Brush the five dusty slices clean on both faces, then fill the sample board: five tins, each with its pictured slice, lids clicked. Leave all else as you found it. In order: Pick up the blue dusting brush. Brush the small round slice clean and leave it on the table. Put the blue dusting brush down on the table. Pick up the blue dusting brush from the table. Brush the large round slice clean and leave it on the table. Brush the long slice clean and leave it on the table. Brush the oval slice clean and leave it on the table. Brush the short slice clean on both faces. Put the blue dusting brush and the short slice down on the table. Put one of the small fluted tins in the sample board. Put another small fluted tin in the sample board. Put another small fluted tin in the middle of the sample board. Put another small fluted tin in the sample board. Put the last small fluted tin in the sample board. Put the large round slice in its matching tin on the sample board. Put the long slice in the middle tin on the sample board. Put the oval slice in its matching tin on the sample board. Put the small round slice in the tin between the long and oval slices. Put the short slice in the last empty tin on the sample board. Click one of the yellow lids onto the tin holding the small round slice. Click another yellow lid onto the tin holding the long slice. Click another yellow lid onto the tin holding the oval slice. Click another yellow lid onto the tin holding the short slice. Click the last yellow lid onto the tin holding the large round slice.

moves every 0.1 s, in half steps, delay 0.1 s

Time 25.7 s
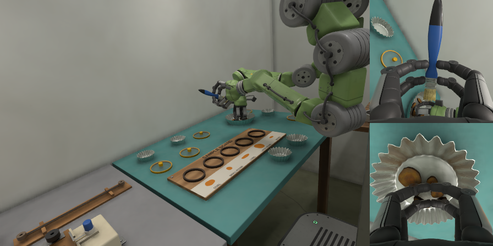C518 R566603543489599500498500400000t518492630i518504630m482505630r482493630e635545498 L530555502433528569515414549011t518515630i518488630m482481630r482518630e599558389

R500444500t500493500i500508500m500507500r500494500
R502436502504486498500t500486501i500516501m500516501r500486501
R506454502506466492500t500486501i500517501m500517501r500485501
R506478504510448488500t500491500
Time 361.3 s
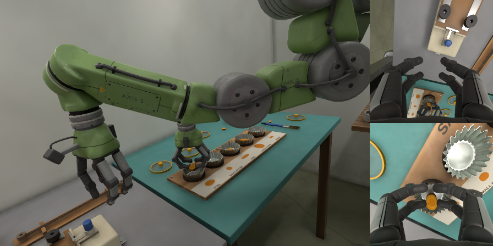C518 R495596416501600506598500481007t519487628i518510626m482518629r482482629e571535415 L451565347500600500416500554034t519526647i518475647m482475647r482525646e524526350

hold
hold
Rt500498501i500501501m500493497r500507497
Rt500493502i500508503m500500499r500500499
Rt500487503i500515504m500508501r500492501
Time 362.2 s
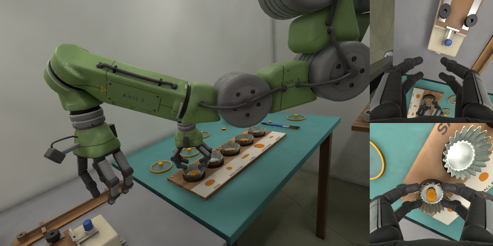C518 R495596416501600506598500481039t519472630i518527630m482528630r482472630e572535415 L451565347500600500416500554034t519526647i518475647m482475647r482525646e524525350

hold
hold
hold
R504484504
R508460510
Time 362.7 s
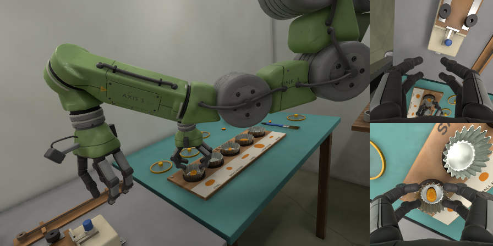C518 R495596416501600506598500481041t519472630i518529630m482528630r482471630e572535415 L451565347500600500416500554034t519526647i518475647m482475647r482525646e524525350

R518454534500502500500
R533474570500506500500
R545494597500508500500
R547500605500510498500
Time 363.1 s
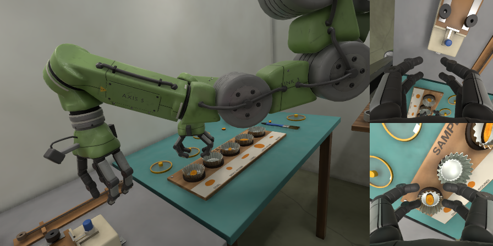C518 R499589426501600506598501478041t519472630i518529630m482528630r482471630e575535418 L451565347500600500416500554034t519526647i518475647m482475647r482525646e524525350

R547500607502510498500
R547500605502510500500
R547500603500508500500
R547500603500508500500
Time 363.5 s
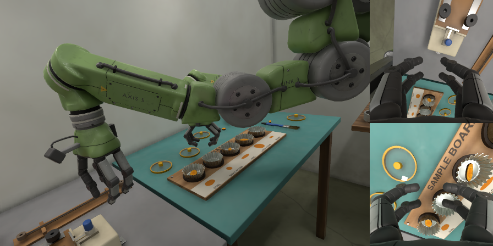C518 R508590448501600506596501471041t519472630i518529630m482528630r482471630e582538426 L451565347500600500416500554034t519526647i518475647m482475647r482525646e524525350

R547500605502510498500
R547500605502510498500
R547500605502508500500e514492538
R547500603502508500500e514490540
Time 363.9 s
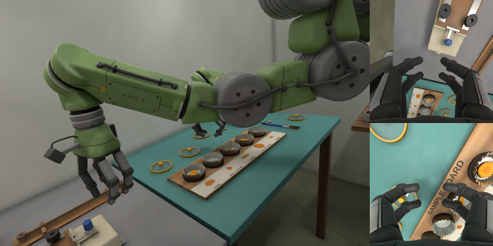C518 R518590470502600506594500465041t519472631i518529630m482528630r482471630e586538434 L451565347500600500416500554034t519526647i518475647m482475647r482525646e524525350

R547500603502510500500
R547500603500510500500
R547498603500508500500
R545498605502508500500
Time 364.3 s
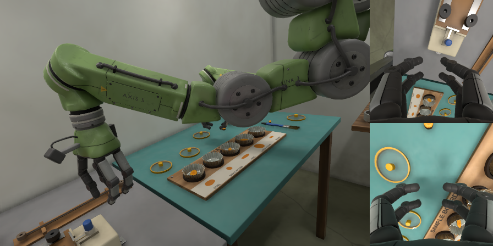C518 R527590492502600505591500459041t519472630i518529630m482528630r482471630e589536443 L451565347500600500416500554034t519526647i518475647m482475647r482525646e524525350

R547500605502510500500
R547500603502510500500
R545508597502508500500
R541524589
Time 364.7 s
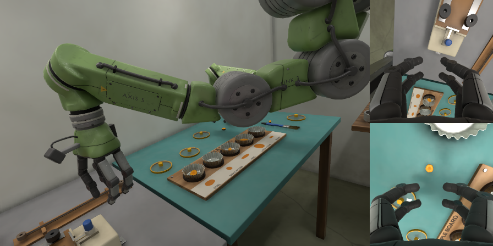C518 R536591514503600505588500453041t519472630i518529630m482528630r482471630e589533454 L451565347500600500416500554034t519526647i518475647m482475647r482525646e524525350

R531528566
R518518536
R508506514502502500500
hold
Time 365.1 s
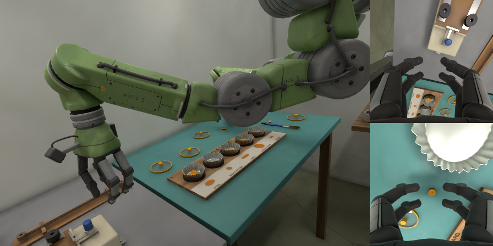C518 R542595526503600505588500452041t519472631i518529630m482528630r482471630e589530463 L451565348500600500416500554034t519526647i518475647m482475647r482525646e524525350

hold
hold
hold
hold
Rt500504500i500497500m500497500r500503500
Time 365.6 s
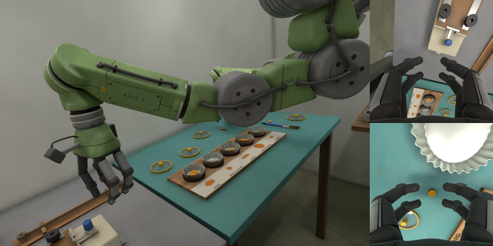C518 R542595526503600506587500452041t519472631i518529630m482528630r482471630e589530463 L451565347500600500416500554034t519526647i518475647m482475647r482525646e524525350

Rt500505500i500495500m500495500r500505500
hold
Rt500500499i500499500m500499500r500501500
Rt500502499i500496498m500496498r500504498
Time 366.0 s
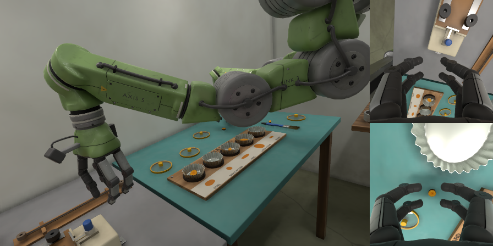C518 R542595526503600506588500452033t519476630i518524630m482524630r482475630e589530463 L451565347500600500416500554034t519526647i518475647m482475647r482525646e524525350

Rt500501500i500499500m500499500r500501500
Rt499500500i500496499m500496499r500504499
Rt500500501i500500501m500500501r500500501
R502504498t500501500i500497500m500497500r500503500
R502530496498506502500t500500501i500501501m500501501r500499501
R502558494498512502500
R502556496500512500500m500502501
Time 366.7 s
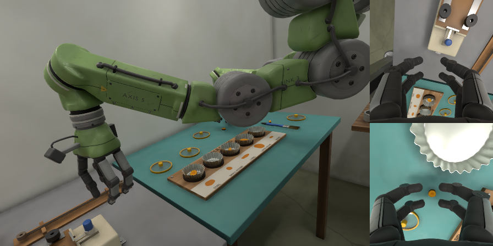C518 R541598526503600505587500450028t518477630i518521630m482521630r482479630e589531463 L451565347500600500416500554034t519526647i518475647m482475647r482525646e524525350

R502536498
R502514500
hold
hold
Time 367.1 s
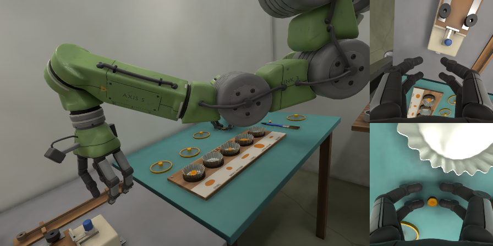C518 R541606525503600505584500446030t518477631i518522630m482523630r482478630e589532463 L451565347500600500416500554034t519526647i518475647m482475647r482525646e524525350

hold
R502502500t500504499i500497500m500498500r500502500
Rt500510499i500492500m500492500r500508500
Rt500502499i500499500m500499500r500501500
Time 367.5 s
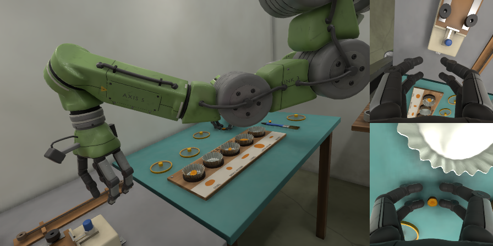C518 R541606525503600505584500446027t518479631i518521630m482522630r482478630e589532463 L451565347500600500416500554034t519526647i518475647m482475647r482525646e524525350

R502500498t500502499i500496498m500496499r500504499
R502498498t500503498i500493496m500493497r500507497
Rt500507497i500490495m500490496r500510496
Rt500505498i500493497
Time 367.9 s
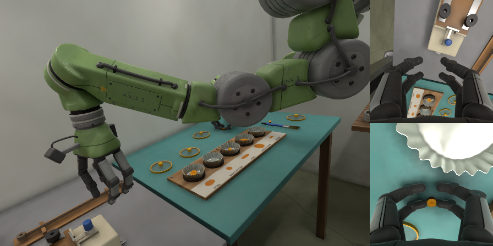C518 R541607525503600505584500446014t518484629i518514628m482516629r482484629e589533463 L451565347500600500416500554034t519526647i518475647m482475647r482525646e524525350

Rt500504499i500495499m500492497r500508497
hold
R504496500
R502488500r500508496
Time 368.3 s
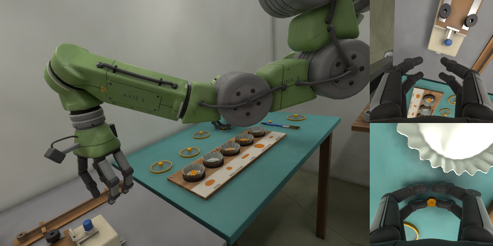C518 R541606525503600505584500446003t518489627i518508626m482516629r482484629e589533463 L451565347500600500416500554034t519526647i518475647m482475647r482525646e524525350

R502474500m500492496
R502448498
R502426492
R494430472
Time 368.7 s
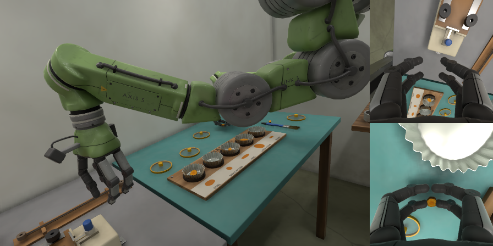C518 R541599525503600505584500446002t518490627i518508626m482516629r482484629e589532463 L451565347500600500416500554034t519526647i518475647m482475647r482525646e524525350

R487452446
R479476420498498500500
R473490402
R471500394
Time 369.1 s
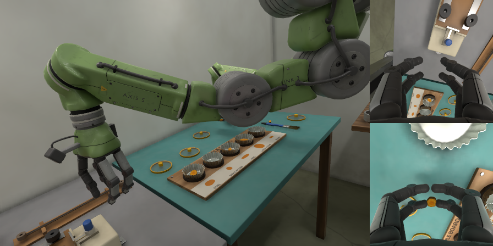C518 R538590513503600505585501447002t518490627i518508626m482516629r482484629e590533456 L451565347500600500416500554034t519526647i518475647m482475647r482525646e524525350

R471500394
R473500396
R473500398498498500500
R473500398
